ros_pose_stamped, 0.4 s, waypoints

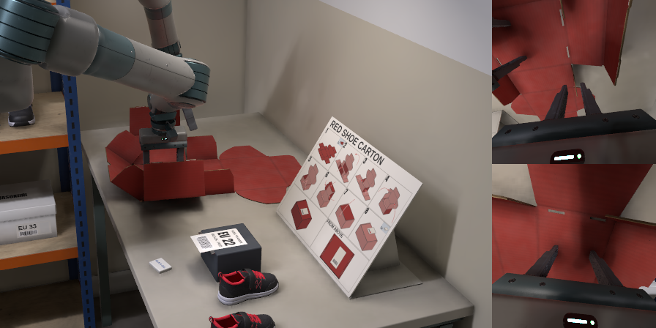R 565 161 16, 5 12 -99, -93 36 0, 80. L 725 264 126, 26 -11 -96, 38 93 -1, 32. Base. Camera -313 -1428 898, 54 73 -42, 81 -58 3
right_pose: {position: {x: 0.5648, y: 0.1613, z: 0.0161}, orientation: {x: -0.564, y: 0.823, z: 0.035, w: 0.052}}
right_gripper: {position: 0.0798}
left_pose: {position: {x: 0.7250, y: 0.2639, z: 0.1256}, orientation: {x: 0.189, y: 0.971, z: -0.030, w: 0.141}}
left_gripper: {position: 0.0323}
base: {forward: 0.0000, left: 0.0000, turn_left: 0.000}

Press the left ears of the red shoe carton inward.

right_pose: {position: {x: 0.5628, y: 0.1601, z: 0.0064}, orientation: {x: -0.568, y: 0.821, z: 0.036, w: 0.051}}
right_gripper: {position: 0.0800}
left_pose: {position: {x: 0.7835, y: 0.2434, z: 0.0734}, orientation: {x: 0.190, y: 0.973, z: -0.027, w: 0.129}}
base: {forward: -0.0001, left: 0.0000, turn_left: 0.000}
